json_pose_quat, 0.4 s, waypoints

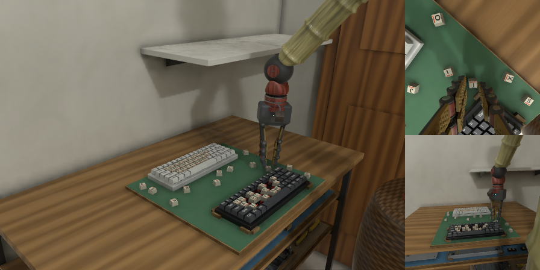R 467 149 50, 0 1 -100, -60 -80 0, 22. Camera -173 912 512, 73 -57 -37, -61 -79 2
{"arm": {"position": [0.467, 0.149, 0.050], "rotation": [0.003, -0.950, 0.314, 0.003], "gripper": 0.022}}

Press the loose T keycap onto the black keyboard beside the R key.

{"arm": {"position": [0.467, 0.149, 0.045], "rotation": [0.003, -0.950, 0.313, 0.001]}}
